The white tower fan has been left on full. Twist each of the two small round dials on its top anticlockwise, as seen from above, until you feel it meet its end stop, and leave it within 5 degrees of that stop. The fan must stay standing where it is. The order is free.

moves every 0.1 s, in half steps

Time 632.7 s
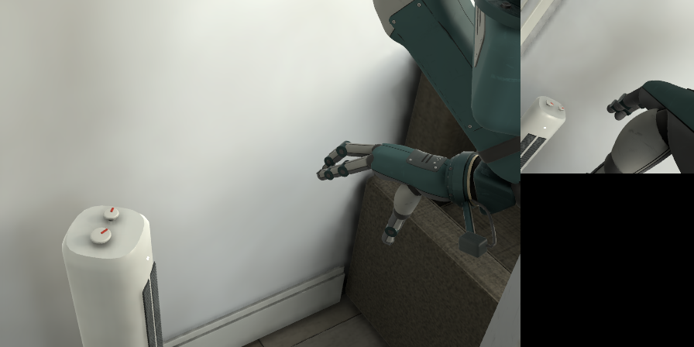C540 R537643407458588524430452553096t515488623i521606624m504606625e531546416

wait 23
Ri499500500m500495500
Ri497500500m500471496
Ri495500500m501446477
Ri495500500m502447460
Rm502467455
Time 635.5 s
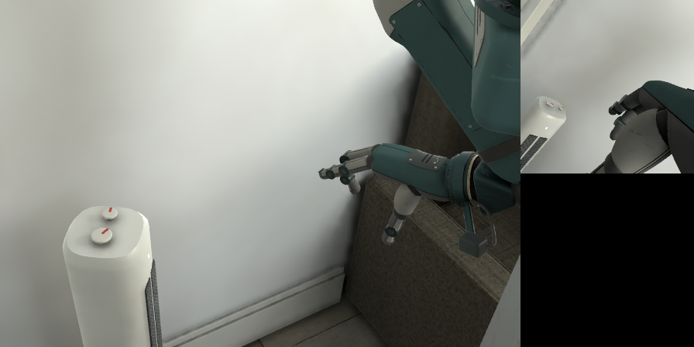C540 R537643407458588524430452553077t515488623i517605624m505555605e531546416

hold
hold
Rm500500496
Rm500500498
hold
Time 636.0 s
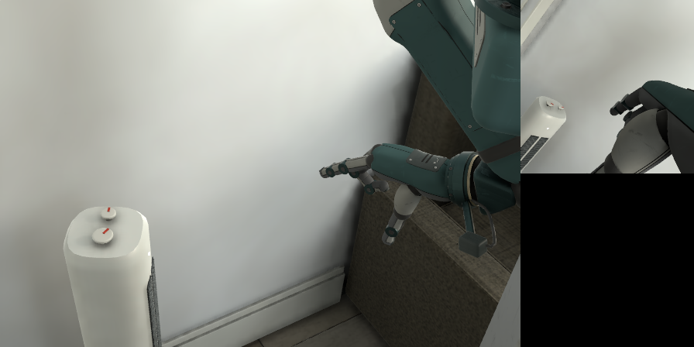C540 R537643407458588524430452553072t515488623i515605624m506544575e531546416

hold
hold
R484500509496502503500t500504501i500492501
R463498520495502505500t500512502i500483502
R439498533490504510500t500511501i500484501
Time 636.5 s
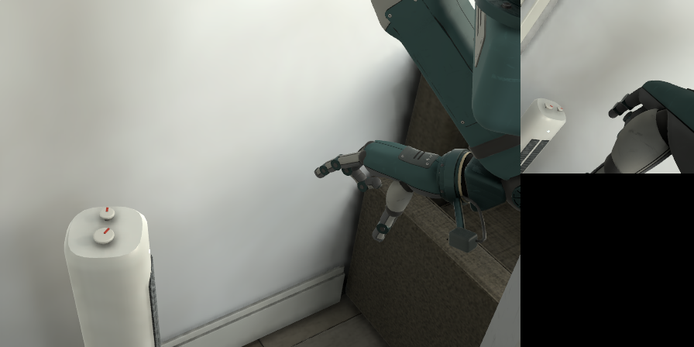C540 R534643409457587523431452554063t515492624i515597625m506544574e530543416

R423496542485508515500t500513500i500487500
R415494546482510522500t500510500i500488500
R414490548478512525500t500511500i500488500
R417490545477512525500t500512500i500488500
R419490545477512525500t500511500i500495500
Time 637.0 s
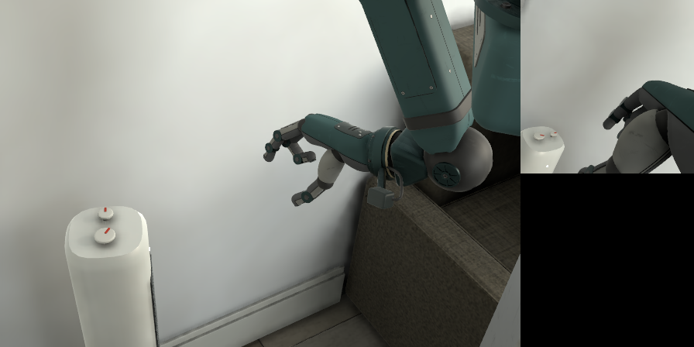C540 R511641420442581513446451569035t515510625i515576625m506544574e528533417

R423490544474512524500t500510500i500495500
R423488544473512520500t499500500i500499500
R423490544471512518500t500507499i501488498m500500499
R423490544470512514500t500503500i500499500m500500501
R423492544467512509500t500505500m500500501
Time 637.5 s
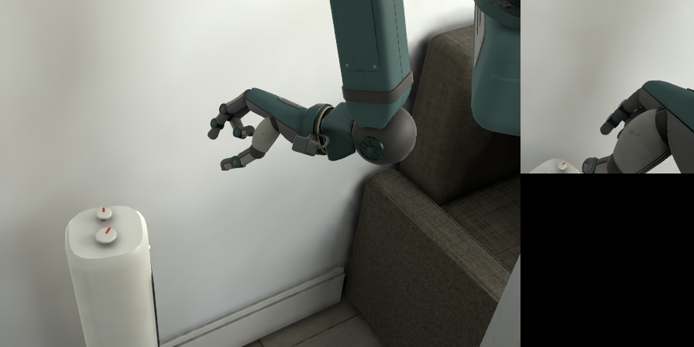C540 R490638431429571500463463585020t515520624i516567625m506544574e527527417

R423492544466512505500t501510499i501494499m500500499
R423494544465512501500t500501500i499502500m499500500
R421494544467512497500i499502500m499500500
R423496544470510494500m500500501
R431498541474510495500
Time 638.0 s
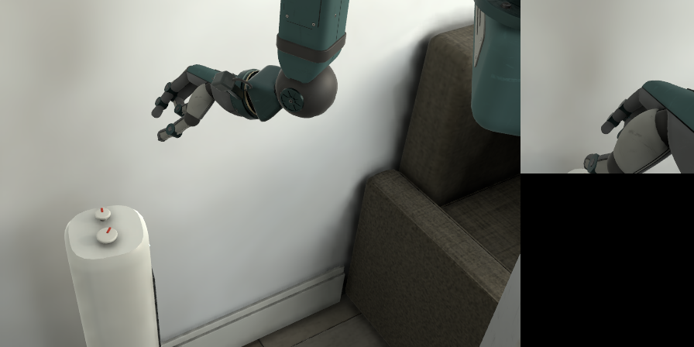C540 R468637441428568486472490596019t515523624i515571625m506543574e526519416

R444498534483508495500
R460498524489504496500
R480498514
hold
hold
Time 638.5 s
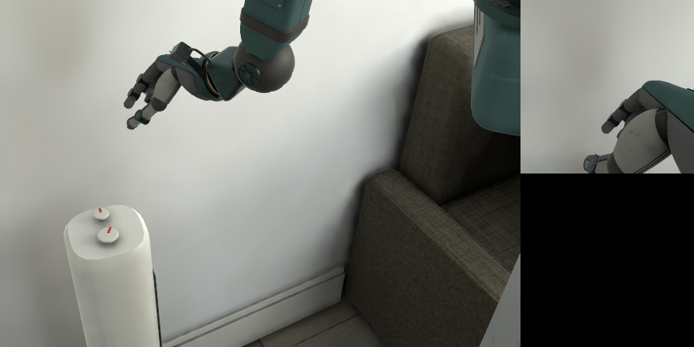C540 R459637446429568482476500597020t515522624i515571625m506543574e526519416

R500500502500500500500
hold
hold
hold
R502500500
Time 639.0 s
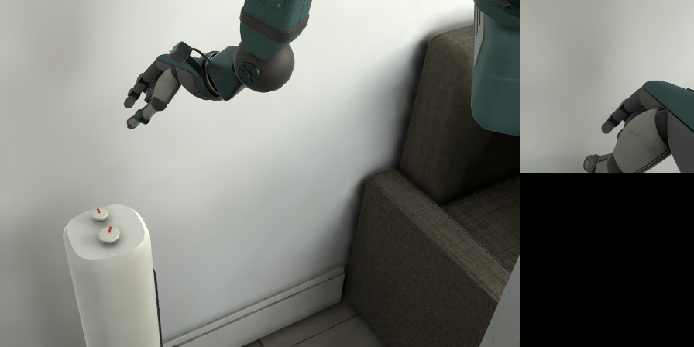C540 R459637447429568483476500597020t515522624i515571625m506543574e526519416

R502508500e500508500
R502520500e500520500
R500534500e500534500
R500544500e500544500
R500552500e500552500
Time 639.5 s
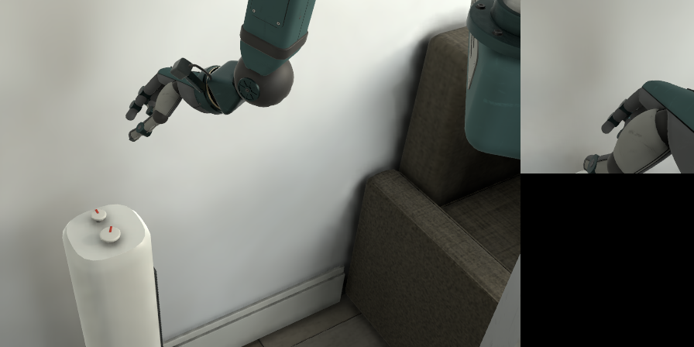C540 R459644447429568483476500597020t515522624i515571625m506543574e526526416

R500554500e500554500
R500548500e500548500
R502542500e500542500
R502538500e500538500
R502538500e500538500
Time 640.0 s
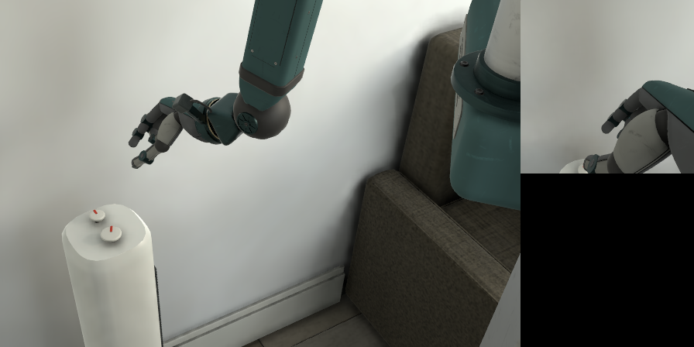C540 R459656447429568483476500597020t515522624i515571625m506543574e526538416

R500536500e500536500
R500532500e500534502
R500528500e500530502
R500528500e500528500
R502528500e500526502
